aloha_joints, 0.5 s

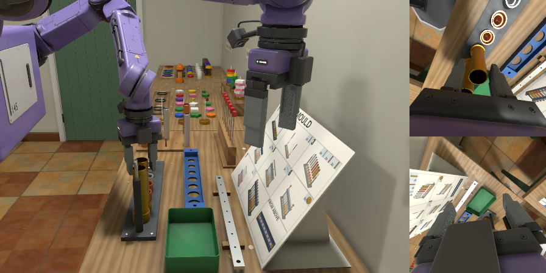R joints 135 31 32 62 104 104 -153, 602 -349 329, 0 0 -100, -77 -64 0, 94. L joints 123 0 56 101 -40 -66 24, 393 -58 136, 0 0 -100, 96 27 0, 46. Torso joints 760. Base. Camera 408 -809 498, 17 92 -35, 98 -18 2
[2.144, -0.007, 0.984, 1.759, -0.692, -1.149, 0.426, 0.49, 2.363, 0.548, 0.563, 1.090, 1.810, 1.812, -2.671, 1.00, 0.760, 0.000, 0.000, 0.000]

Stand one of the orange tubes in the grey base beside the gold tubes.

[2.256, 0.102, 1.027, 1.827, -0.585, -1.245, 0.402, 0.49, 2.364, 0.547, 0.563, 1.093, 1.810, 1.811, -2.669, 1.00, 0.761, 0.000, 0.000, 0.000]
